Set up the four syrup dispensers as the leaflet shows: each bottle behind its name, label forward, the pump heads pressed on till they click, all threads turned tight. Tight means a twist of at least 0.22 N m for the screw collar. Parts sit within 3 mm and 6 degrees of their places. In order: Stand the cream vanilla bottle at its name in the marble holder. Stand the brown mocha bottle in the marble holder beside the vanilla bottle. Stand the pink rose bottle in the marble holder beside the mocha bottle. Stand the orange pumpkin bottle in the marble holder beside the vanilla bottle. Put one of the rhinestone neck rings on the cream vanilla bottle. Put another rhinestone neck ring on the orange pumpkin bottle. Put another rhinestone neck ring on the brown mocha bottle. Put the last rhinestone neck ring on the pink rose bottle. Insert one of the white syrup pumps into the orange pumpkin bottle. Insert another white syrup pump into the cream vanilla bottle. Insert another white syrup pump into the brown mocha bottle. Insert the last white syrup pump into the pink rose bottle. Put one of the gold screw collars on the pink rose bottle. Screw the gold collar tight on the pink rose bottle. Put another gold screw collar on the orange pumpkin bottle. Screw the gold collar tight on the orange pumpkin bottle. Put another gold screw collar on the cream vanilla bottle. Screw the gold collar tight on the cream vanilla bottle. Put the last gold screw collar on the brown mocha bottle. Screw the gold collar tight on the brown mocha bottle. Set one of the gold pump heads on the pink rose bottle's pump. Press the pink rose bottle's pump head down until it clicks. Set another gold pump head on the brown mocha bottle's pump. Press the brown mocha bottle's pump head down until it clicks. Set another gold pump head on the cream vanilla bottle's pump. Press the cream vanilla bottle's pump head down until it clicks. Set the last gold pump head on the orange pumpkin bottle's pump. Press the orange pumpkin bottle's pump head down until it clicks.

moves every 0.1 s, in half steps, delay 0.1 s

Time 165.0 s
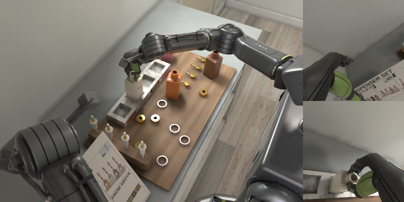C551 R483688436498600499441500581021t515530624i524565625m506566625r490543556l478542551e568656447 L447627313501600500586499449096t515512623i521394624m504394625r487393622l472396602e513597241

R504506501
R504506501
R503506500
R503506500
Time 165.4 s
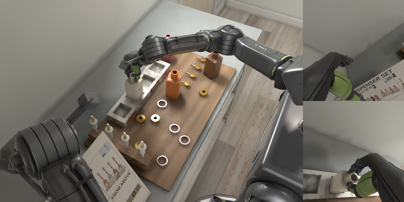C551 R483690436498600499441500581021t515530624i524565625m506566625r490543556l478542551e568657447 L447627313501600500586499449096t515512623i521394624m504394625r487393622l472396602e513597241

hold
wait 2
R501502501t501510497i499495498m500495498
Rt500502500i500499500m500499500
R504500501t500499500i500502500m500502500
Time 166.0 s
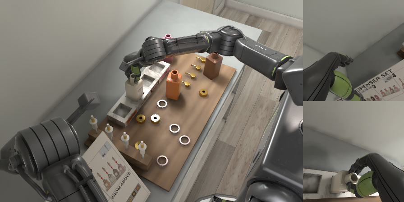C551 R483691436498600499441500581021t515529624i524564625m506566625r490543556l478542551e568658447 L447627312501600500586499449096t515512623i521394624m504394625r487393622l472396602e513597241

Rt500497500i500504500m500504500
Rt500493500i500507500m500507500r500499501l500500501
Rt500490500i500509500m500508500r500498504l500498504
Rt500494500i500506500m500504500r500499503l500499503
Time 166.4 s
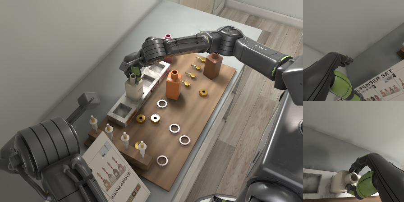C551 R483692436498600499441500581032t515524624i524570625m506572625r490543556l478542551e569658447 L447627313501600500586499449096t515512623i521394624m504394625r487393622l472396602e513597241

Rr500499506l501498505
Rl500500503
Rl500500503
Rr500500502l500500502
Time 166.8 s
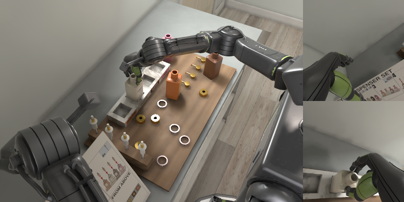C551 R483692436498600499441500581040t515519624i524575625m506574625r490541563l478540557e569658447 L447627313501600500586499449096t515512623i521394624m504394625r487393622l472396602e513597241

Rr500500502
R503490500r500500502l501500501
R503468500503500497500l501500501
R513454504504500496500t500498500i500501500m500502500r500499501
R547462520l500499501e530478523
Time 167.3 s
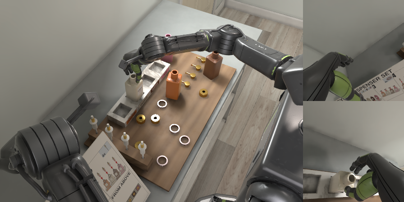C551 R483687436499600500441499581040t515519624i524575625m506574625r490541565l479540559e568656447 L447627313501600500586499449096t515512623i521394624m504394625r487393622l472396602e513597241

R584480536e573490545
R602492544499498499500
R604498544499498499500
R603500542
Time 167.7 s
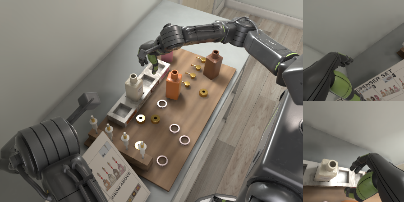C551 R501684444500600500441500580043t515517624i524576625m506576625r490540566l478539560e581654454 L447627313501600500586499449096t515512623i521394624m504394625r487393622l472396602e513597241

R602498541
R602500541
R600500543
R602498541500498500500
